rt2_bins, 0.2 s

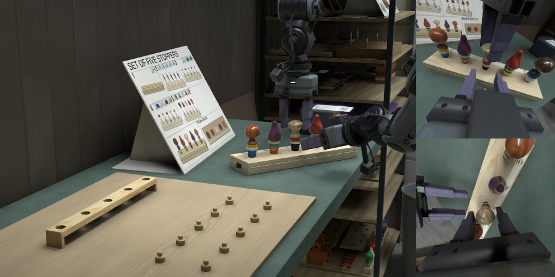R 446 -100 100, -1 0 -100, 95 -32 -1, 48. L 400 -59 64, 70 -62 -36, -66 -75 0, 43. Base. Camera 370 1478 439, 18 -96 -23, -98 -18 -1

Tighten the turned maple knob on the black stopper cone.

0 128 128 128 128 127 213 126 128 128 128 128 128 128 140 128 128 128
